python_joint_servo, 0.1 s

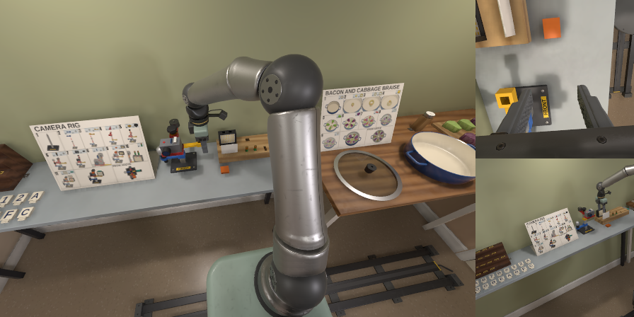R joints 4 31 33 95 -19 60 125, 541 184 199, 0 0 -100, -100 1 0, 54. Torso joints 534. Base. Camera 8 137 722, 64 -11 -76, -17 -99 0
arm.servo_j([0.063, 0.543, 0.569, 1.657, -0.329, 1.039, 2.187])
arm.gripper.move(0.054)
torso.move(0.534)
base.move(0.000, 0.000, 0.000)

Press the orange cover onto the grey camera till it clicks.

arm.servo_j([0.106, 0.571, 0.532, 1.741, -0.351, 0.927, 2.149])
